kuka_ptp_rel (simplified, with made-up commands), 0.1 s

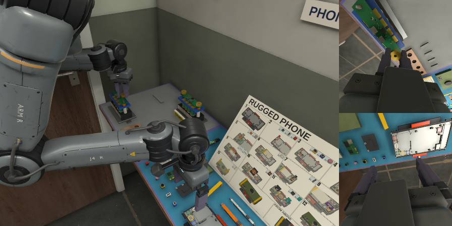R joints -29 -9 17 124 7 -94 -27, 239 -330 925, 0 0 -100, 0 -100 0, 94. L joints -24 16 -20 124 40 -98 29, 269 234 938, 1 1 -100, 70 -71 0, 24. Torso joints 606. Base. Camera 0 -640 1497, 40 69 -60, 86 -51 -2

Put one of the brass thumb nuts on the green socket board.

L: PTP_REL {A1 -0.04, A2 0.13, A3 -0.29, A4 0.05, A5 -0.08, A6 0.07, A7 0.39}
L: GRIP(19.1)
